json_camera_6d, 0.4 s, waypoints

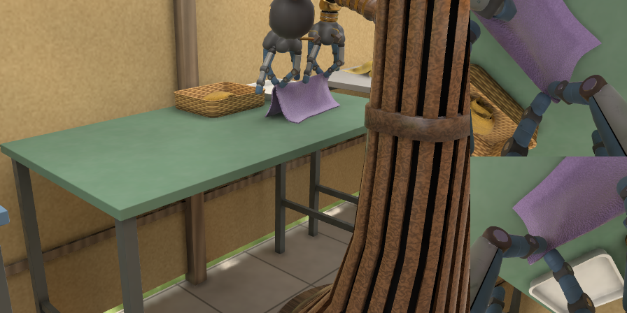R 303 -291 1869, -5 91 40, -81 -28 52, 1, tips 0 -17 174, 115 0 177, 0 4 173, -116 0 177. L 141 -238 1727, -6 91 40, 81 28 -52, 1, tips 0 12 176, 115 0 177, 1 -9 176, -116 0 177. Base. Camera 459, -2 -95 -33
{"right": {"position": [0.303, -0.291, 1.869], "rotation": [-0.587, 0.297, -0.753, -0.808, -0.276, 0.520], "gripper": 0.001, "thumb": [0.000, -0.017, 0.174], "index": [0.115, 0.000, 0.177], "middle": [0.000, 0.004, 0.173], "ring": [-0.116, 0.000, 0.177]}, "left": {"position": [0.141, -0.238, 1.727], "rotation": [0.586, -0.296, 0.754, 0.808, 0.278, -0.519], "gripper": 0.001, "thumb": [0.000, 0.012, 0.176], "index": [0.115, 0.000, 0.177], "middle": [0.001, -0.009, 0.176], "ring": [-0.116, 0.000, 0.177]}, "base": [0.000, 0.000, 0.000]}

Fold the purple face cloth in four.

{"right": {"position": [0.298, -0.315, 1.867], "rotation": [-0.596, 0.304, -0.744, -0.795, -0.352, 0.493], "gripper": 0.000, "thumb": [0.000, -0.006, 0.169], "index": [0.116, 0.000, 0.177], "middle": [0.000, -0.014, 0.159], "ring": [-0.116, 0.000, 0.177]}, "left": {"position": [0.134, -0.264, 1.726], "rotation": [0.595, -0.304, 0.744, 0.796, 0.353, -0.492], "gripper": 0.000, "thumb": [0.000, -0.003, 0.167], "index": [0.116, 0.000, 0.177], "middle": [0.000, 0.014, 0.159], "ring": [-0.116, 0.000, 0.177]}, "base": [0.000, 0.000, 0.000]}
